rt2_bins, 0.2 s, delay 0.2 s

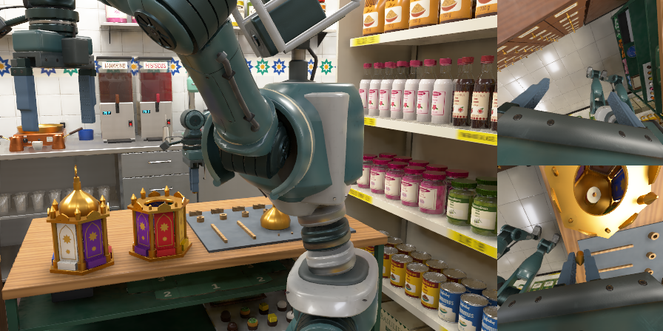R 421 -322 214, 0 0 -100, 61 -79 0, 16. L 305 359 484, 0 0 -100, 0 -100 0, 110. Base. Camera -164 897 538, 31 -93 -19, -95 -32 -1

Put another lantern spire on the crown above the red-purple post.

0 155 152 132 128 128 128 255 128 128 128 128 128 128 0 128 128 128
